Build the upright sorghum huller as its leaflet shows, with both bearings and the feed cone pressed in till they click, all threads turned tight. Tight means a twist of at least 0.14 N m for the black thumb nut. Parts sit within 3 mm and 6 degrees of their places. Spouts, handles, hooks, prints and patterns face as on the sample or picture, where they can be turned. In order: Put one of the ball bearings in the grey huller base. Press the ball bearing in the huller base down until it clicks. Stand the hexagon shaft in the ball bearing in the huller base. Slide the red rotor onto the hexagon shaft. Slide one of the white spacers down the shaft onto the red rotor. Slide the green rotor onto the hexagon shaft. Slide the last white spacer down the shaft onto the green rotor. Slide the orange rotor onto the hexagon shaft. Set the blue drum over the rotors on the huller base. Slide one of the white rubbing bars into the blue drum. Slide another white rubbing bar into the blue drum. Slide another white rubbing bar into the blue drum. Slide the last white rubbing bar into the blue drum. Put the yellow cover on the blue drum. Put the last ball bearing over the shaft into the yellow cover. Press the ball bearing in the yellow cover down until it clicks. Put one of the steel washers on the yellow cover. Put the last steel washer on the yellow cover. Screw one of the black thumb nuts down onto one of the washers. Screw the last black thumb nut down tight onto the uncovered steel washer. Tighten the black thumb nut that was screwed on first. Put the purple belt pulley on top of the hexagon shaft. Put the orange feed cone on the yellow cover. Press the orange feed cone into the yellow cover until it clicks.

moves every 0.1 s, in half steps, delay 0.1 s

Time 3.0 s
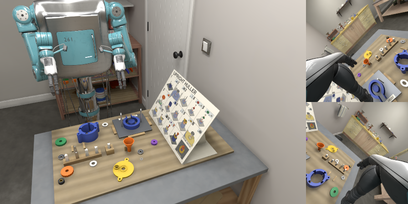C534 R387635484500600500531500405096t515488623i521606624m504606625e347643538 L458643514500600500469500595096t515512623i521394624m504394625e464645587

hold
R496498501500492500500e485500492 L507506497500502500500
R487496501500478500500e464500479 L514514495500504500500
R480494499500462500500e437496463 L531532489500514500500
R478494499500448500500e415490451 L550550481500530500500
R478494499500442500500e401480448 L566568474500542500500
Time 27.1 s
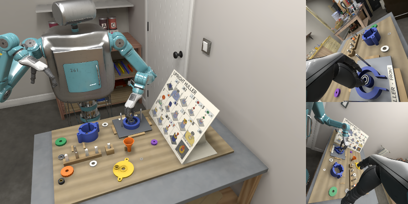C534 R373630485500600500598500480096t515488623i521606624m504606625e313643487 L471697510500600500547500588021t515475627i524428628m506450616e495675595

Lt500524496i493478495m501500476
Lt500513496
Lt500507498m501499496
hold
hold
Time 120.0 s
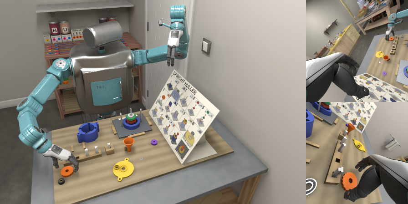C534 R403707425500600500599499486075t515502624i524592625m506592625e345668487 L524608505500600500514500599068t515495624i523412626m507412625e541618567

R500516502t500505500i500494500m500495500
R500524502t500502500i500499500m500499500
R498522500t500506500i500497500m500497500
R498518500t500501500i500499500m500499500
R500512500t500505500i500496500m500497500
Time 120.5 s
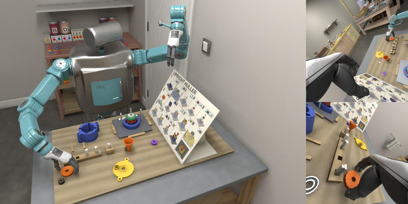C534 R403712425500600500599500486066t515507624i524588625m506588625e345670487 L524608505500600500514500599068t515495624i523412626m507412625e541618567

Rt500499500i500499500m500499500
Rt500499500
Ri500501500
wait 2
Rt500505500i500495500m500495500
hold
Rt500505500i500495500m500495500
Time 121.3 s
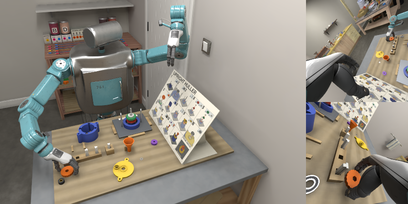C534 R403713425500600500599500486063t515508624i524586625m506586625e345671487 L524608505500600500514500599068t515495624i523412626m507412625e541618567

Rt500504500i500495500m500495500
Rt500504500i500495500m500495500
Rt500499500i500499500m500501500
Rt500506500i500499500m500499500
Rt501513499i500496500m500496499
Rt501517498i499493499m500492498
Ri499492499
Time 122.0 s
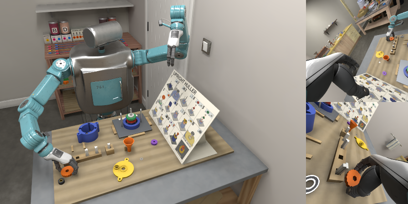C534 R403713425500600500599500486052t515513625i524580625m506581625e345671487 L524608505500600500514500599068t515495624i523412626m507412625e541618567

Rt501516498i499490499m500490499
Rm500491499
hold
hold
R500488500
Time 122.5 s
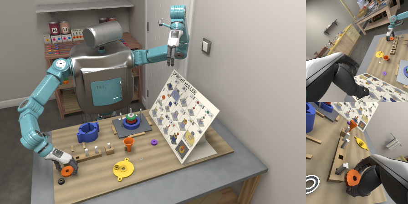C534 R403713425500600500599499486051t516513625i524579625m506579625e345671487 L524608505500600500514500599068t515495624i523412626m507412625e541618567

R500474500e495482495
R501448502
R506426510500502500500
R516408520500506500500
R526402531500512500500
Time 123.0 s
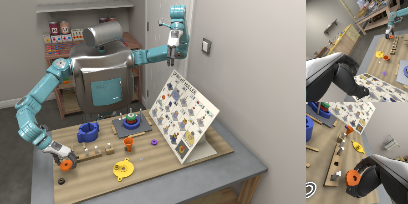C534 R404701426500600499599499485051t516513625i524579625m506579625e344666486 L524608505500600500514500599068t515495624i523412626m507412625e541618567

R537410546500514500500
R548424560502514500500
R555440570502514500500
R562454578502514500500
R567468583500514500500e505492495
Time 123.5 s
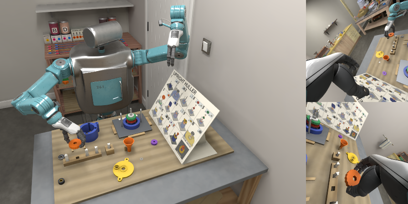C534 R415680440500600499596500473051t516513625i524579625m506579625e341661486 L524608505500600500514500599068t515495624i523412626m507412625e541618567

R568478586500514498500
R568484586502514499500
R568482586502514499500
R570482588500514500500
R570482588500514500500
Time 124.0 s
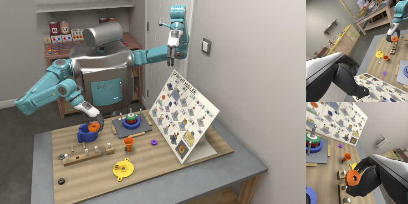C534 R433675463500600499592500461051t516513625i524579625m506579625e346659484 L524608505500600500514500599068t515495624i523412626m507412625e541618567

R570484586502514499500
R568484586502514499500
R568484586500514500500
R568482586500514500500
R568482588500514500500
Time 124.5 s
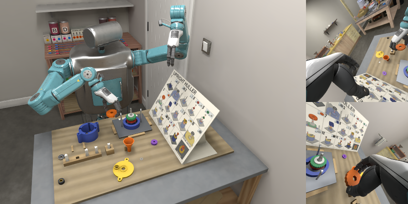C534 R452670485500600499586500449051t516513625i524579625m506579625e365656480 L524608505500600500514500599068t515495624i523412626m507412625e541618567

R568484586500512500500
R565484581500510498500e587452514
R559486573502508499500e568430516
R543488555e546432515
R528492537500502500500e528448513
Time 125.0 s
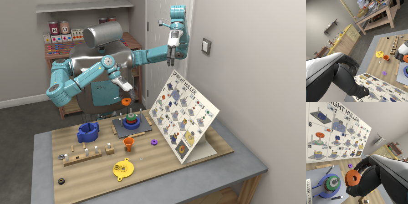C534 R468666506500600500581500441051t516513625i524579625m506579625e389645482 L524608505500600500514500599068t515495624i523412626m507412625e541618567

R516496520e511466507
R508498510e501478502
hold
hold
hold
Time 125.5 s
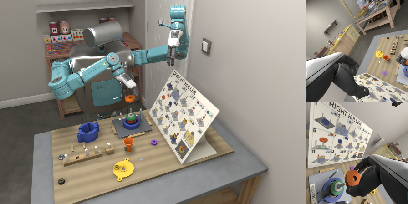C534 R471666510500600500581500441051t516513625i524579625m506579625e393636484 L524608505500600500514500599068t515495624i523412626m507412625e541618567

hold
hold
R500512500
R500526500
R498538500
R498544500
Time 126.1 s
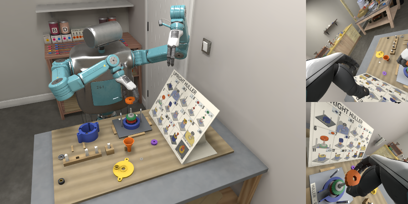C534 R471669510500600499581500441051t516513625i524579625m506579625e393638484 L524608505500600500514500599068t515495624i523412626m507412625e541618567

R498546500
R500542500
R500534500
R500528500
R500528500
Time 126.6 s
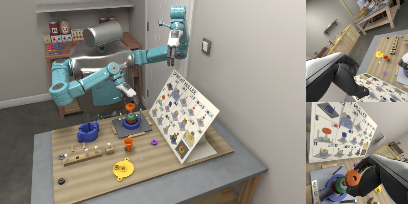C534 R471679510500600500581500441051t516513625i524579625m506579625e392644483 L524608505500600500514500599068t515495624i523412626m507412625e541618567

R500532500
R500532502
R500528502
R500516500e500502500
hold
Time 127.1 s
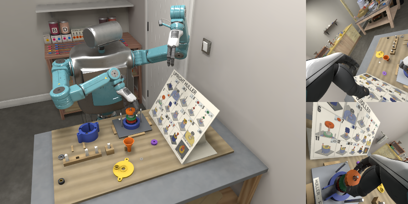C534 R471687510500600500581500441051t516513625i524579625m506579625e391649483 L524608505500600500514500599068t515495624i523412626m507412625e541618567

hold
R500500500
hold
R500502500
R500506500
R500508500
R500508500
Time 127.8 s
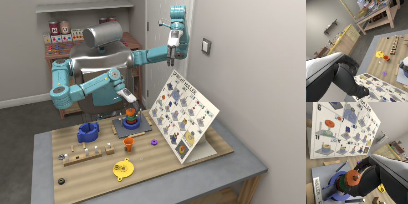C534 R471688510500600499581500441051t516513625i524579625m506579625e391649483 L524608505500600500514500599068t515495624i523412626m507412625e541618567

R500508500
R500510500
R500510500
R500510500
R500508500
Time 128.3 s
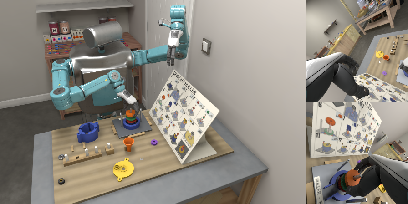C534 R471690510500600500581500441051t516513625i524579625m506579625e391651483 L524608505500600500514500599068t515495624i523412626m507412625e541618567

R500506500
R500504502
hold
hold
hold
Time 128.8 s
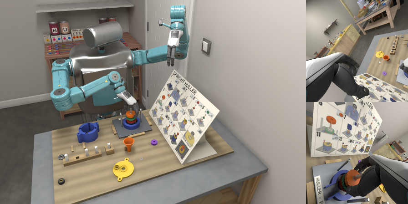C534 R471692510500600500581500441051t515513625i524579626m506580625e391651483 L524608505500600500514500599068t515495624i523412626m507412625e541618567

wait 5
Rt500510499i499495500m500495499
Rt500502500i500499500m500499500
Rt500499500i500501500m500501500
Rt500499500i500501500m500501500
R500502500t500498500i500502500m500502500
Rt500498500i500503500m500503500
Rt500493500i500507500m500507500
Rt500494500
Rt500496500
hold
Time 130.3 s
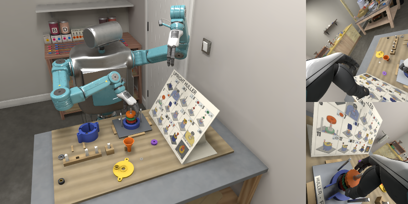C534 R471692510500600500581500441066t515506625i524587626m506587626e391652483 L524608505500600500514500599068t515495624i523412626m507412625e541618567

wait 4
R500494500
R499484498
R491472496
R468462486
R455460481
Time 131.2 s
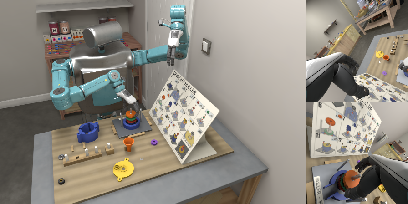C534 R470689510500600500581500441068t515505625i524588626m506588625e390650483 L524608505500600500514500599068t515495624i523412626m507412625e541618567

R457470482500500502500
R472482489
hold
hold
hold
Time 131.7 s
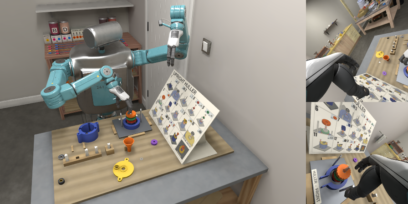C534 R462682507500600499581500441068t515505625i524588626m506588625e382647481 L524608505500600500514500599068t515495624i523412626m507412625e541618567

Ri500502500
Rt500492500i499511498m500505499
Rt499478496i499526492m500518496
Rt499467489i498534485m499532489
R498500500t501468483i498530484m498533486
Rt500479485m498521489
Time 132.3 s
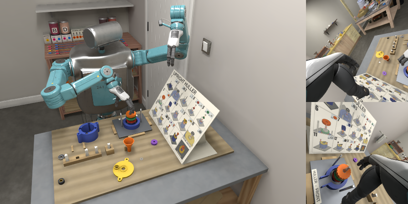C534 R462682507499600499581500441096t515485621i523612619m506606621e382647481 L524608505500600500514500599068t515495624i523412626m507412625e541618567

Rt500490491m499512492
hold
Rt500498497
R497502497t500505505i500495504m500495505
R485504492t500512510i500489509m500489510
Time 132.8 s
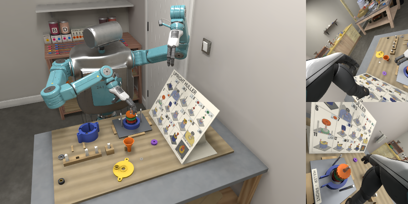C534 R462682507499600499581500441096t515464607i522629608m504630609e382647481 L524608505500600500514500599068t515495624i523412626m507412625e541618567

R466510486500494500500i500488510m500488510e452504493
R440518476500482500500t500510506m500494504e412512492
R417524466500474500500i500494504m500495503e376520496
R402530461500468500500t501498499i500497501m500498501e352526509
R397532457502464500500t500492495i500498501e342522527
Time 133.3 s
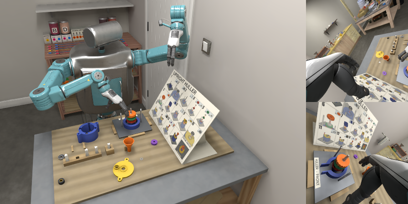C534 R450686502500600499587500450096t515478617i522616618m504618618e365650479 L524608505500600500514500599068t515495624i523412626m507412625e541618567

R395532457502462500500t500498499m500498501e344516544
R397530457500464500500t500504502e358508555
R403528459500466500500t500504502e379500560
R416524464500472500500t500504502
R438518473500484500500t500503501i500496502m500498501
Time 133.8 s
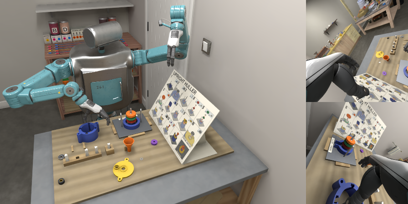C534 R424694491500600500598499480096t515477617i521615619m504615620e328653491 L524608505500600500514500599068t515495624i523412626m507412625e541618567

R461512483500494502500t500498499i499500500m500501500
R479508491500498502500t501500500m500501500
R491504496i500502499
R496502499
Rt499501500
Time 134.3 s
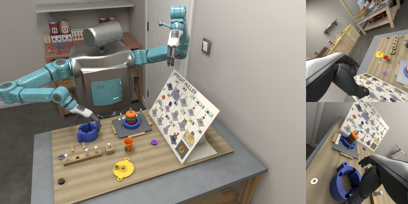C534 R414697487500600500599500488096t516479618i521614619m504615621e318652498 L524608505500600500514500599068t515495624i523412626m507412625e541618567

Rt499500500
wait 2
R500510502t500504502i500496502m500496502
R500522502t500502501i500498501m500498500
R500530502t500506502i500495502m500497501
R502530500t500502501i500498501m500498501
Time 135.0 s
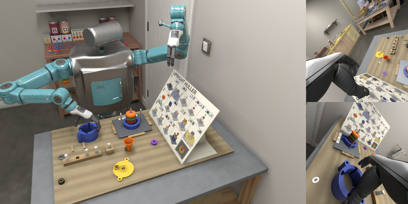C534 R414700488500600500599500488096t515481619i521612620m504613621e318653498 L524608505500600500514500599068t515495624i523412626m507412625e541618567

R501524502t500501500i500498501m500499501
R500516500t500498500i500501500
Rt500501500i500499500
Rt500508503i500496502m500497501
Rt501501500i500500501m499500500
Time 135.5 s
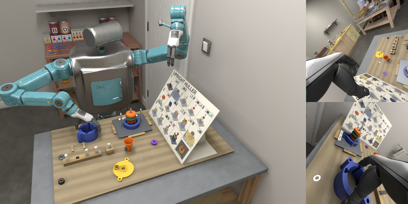C534 R414704488500600500599500488096t515484620i521610622m504611622e318655498 L524608505500600500514500599068t515495624i523412626m507412625e541618567

Rt500504501i500498501m500498500
Rt500496499i500502499m500501500
Rt500500501i500495502m500497502
Rt500500502i500497502
Rt500503502i500496502m500496502
Rt500504502i500501500m500496501
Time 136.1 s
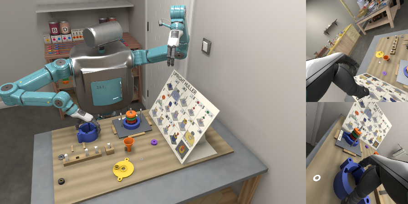C534 R414704488500600500599500488096t515486622i521607624m504608624e318655498 L524608505500600500514500599068t515495624i523412626m507412625e541618567

Rt501500500m500496501
Rm500496500
Rm500494500
Rm500495500
Rm500494500
Rt499505502i500495502m500498501
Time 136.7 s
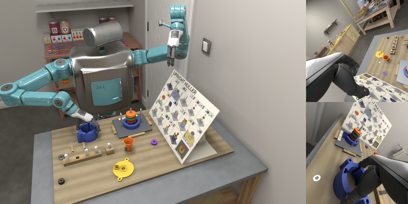C534 R414704488500600500599500488096t516486622i521608623m504600625e318655498 L524608505500600500514500599068t515495624i523412626m507412625e541618567

Rt500516504i500489504m500496501
Rt500527505i500484505m500493501
Rt501529504i499483504m500490500
Rt501531504i499480504m500486499
Ri499479504
Ri499480504
Ri499481504m501489500
R500500500
R500492500
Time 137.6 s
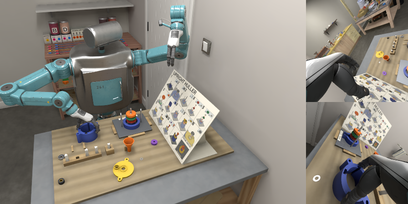C534 R414704488500600500599499488096t515487623i521603625m504597625e318655499 L524608505500600500514500599068t515495624i523412626m507412625e541618567

R500476500
R505450503500502500500
R513428505500506500500
R532414512500512500500
R547410519500518500500e555466459
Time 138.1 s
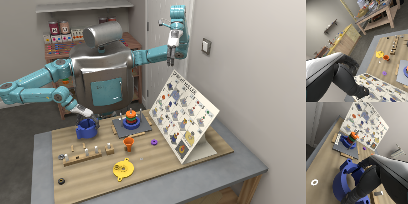C534 R415695488500600500599500486096t515487623i522603625m504597626e319652497 L524608505500600500514500599068t515495624i523412626m507412625e541618567

R564418525500522500500e573462449
R575430530500522500500e592460448
R584442534500522500500
R590450535500522500500t502533505i498483503
R594456538500522500500
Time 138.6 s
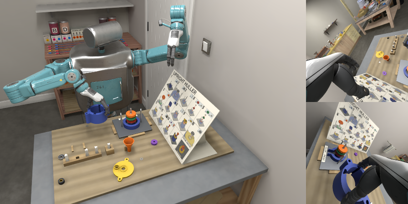C534 R432675495500600500595500468096t515487623i522603625m504597626e340643485 L524608505500600500514500599068t515495624i523412626m507412625e541618567

R596462539500522498500
R598466539500522498500
R598472539500522498500e623454508
R596482539500520500500
R586496535498516500500
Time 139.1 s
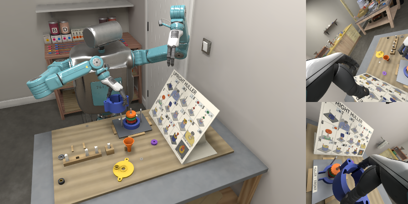C534 R457665504500600500586500450096t516486622i521603625m504596626e373632481 L524608505500600500514500599068t515495624i523412626m507412625e541618567

R563518527498510500500
R539536517
R517540506
R504534501500500498500
R500524500
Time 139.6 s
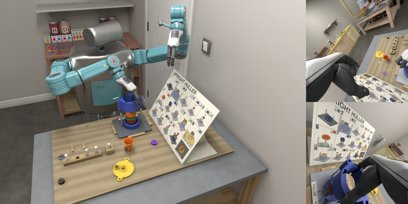C534 R472671510499600499582500443096t516486622i521603625m504596626e391632484 L524608505500600500514500599068t515495624i523412626m507412625e541618567

R500512500
R500504500
hold
hold
hold
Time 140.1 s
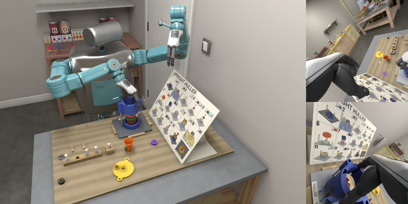C534 R472674510500600499582500443096t516486622i521602625m504596626e390634484 L524608505500600500514500599068t515495624i523412626m507412625e541618567

hold
R500500500t500535505i499484503m500491499
R502504499502498499500
R502506499503496497500
R502506499
R500506500
R500506500
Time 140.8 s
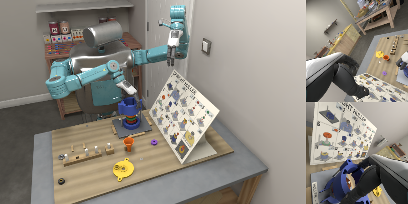C534 R472675510502600501583499444096t516486622i521603625m503596625e389635483 L524608505500600500514500599068t515495624i523412626m507412625e541618567

R500508500
R500510500
R500510500
R500510500
R500510500
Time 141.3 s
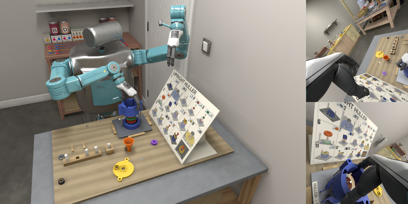C534 R472677510502600501583499444096t516486622i521603625m503596625e390637483 L524608505500600500514500599068t515495624i523412626m507412625e541618567

R500510500
R500512500
R500512500
R500510500
R500510500e500498500
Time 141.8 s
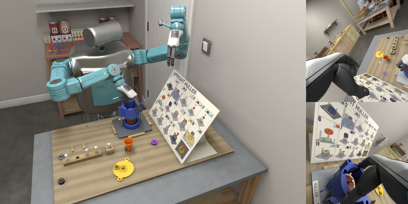C534 R472681510502600501583499444096t516486622i521603625m503596625e390639483 L524608505500600500514500599068t515495624i523412626m507412625e541618567

R500512500
R498510500t500535505i499485503m501490500
R498510500
R500512500
R500512500
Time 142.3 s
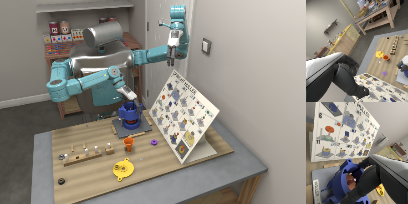C534 R472683510502600501583499444096t516486622i521603625m504596626e389639483 L524608505500600500514500599068t515495624i523412626m507412625e541618567

R500512500
R500510500
R500510500
R500512500
R500512500
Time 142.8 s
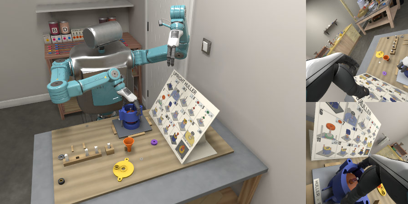C534 R472687510502600501583499444096t516486622i521603625m504596626e389641483 L524608505500600500514500599068t515495624i523412626m507412625e541618567

R500512500
R500510500
R500510500
R500510500
R500512500
